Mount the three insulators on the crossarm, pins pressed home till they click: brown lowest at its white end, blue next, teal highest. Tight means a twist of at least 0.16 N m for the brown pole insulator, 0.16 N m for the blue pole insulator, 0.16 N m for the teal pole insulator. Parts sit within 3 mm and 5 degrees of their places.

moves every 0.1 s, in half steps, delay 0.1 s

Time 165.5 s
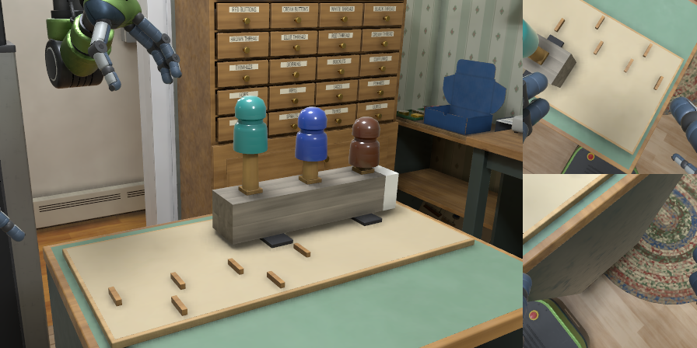C519 R407585425556581486486493401126t500425646i512574647m488574647e318535482 L456530463542586470442500418099t500559646i512443647m488442647e404537549

hold
hold
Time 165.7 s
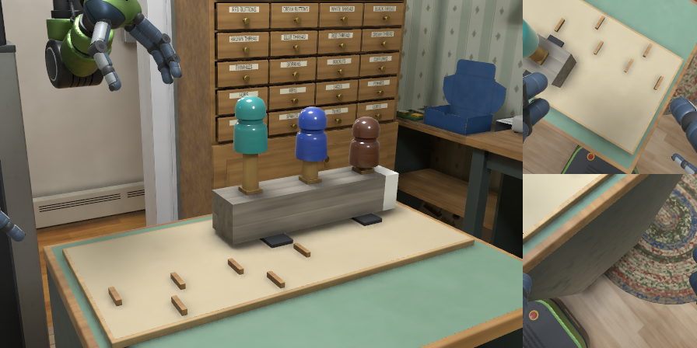C519 R407585425556581486486493401126t500425646i512574647m488574647e318535482 L456530463542586470442500418099t500559646i512443647m488442647e404537549

done
